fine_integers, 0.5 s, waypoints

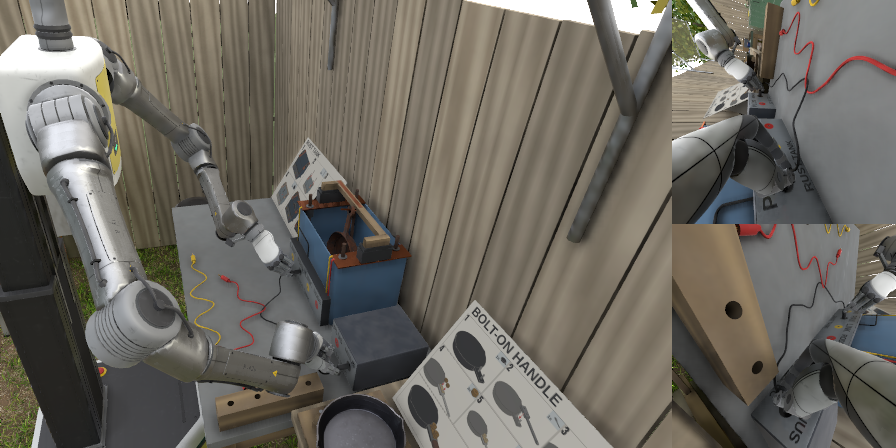R 555 -456 51, 70 -25 -67, 0 94 -34, 0, tips 18 46 134, 18 57 135, 7 49 68, -11 46 60. L 554 -64 58, 70 0 -71, 0 100 0, 0, tips 17 -43 134, 18 -59 135, 7 -48 71, -11 -46 63. Base. Camera 216 -1111 918, 36 77 -52, 93 -37 9
55503,-45599,5115,-1675,23377,-4152,0,1777,4571,13383,1821,5706,13520,672,4908,6822,-1123,4637,6033,55380,-6365,5818,25,23602,-14,0,1729,-4293,13410,1817,-5914,13539,709,-4805,7053,-1069,-4564,6300,0,0,0

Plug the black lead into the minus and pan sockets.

55618,-45470,5204,-1675,23368,-4129,0,2247,8419,11233,2619,1990,11195,672,4909,6810,-1125,4639,6025,56163,-6316,5835,-7,23524,40,27,2130,-7396,12007,2382,-2883,12022,709,-4805,6953,-1064,-4494,6260,12,-2,0
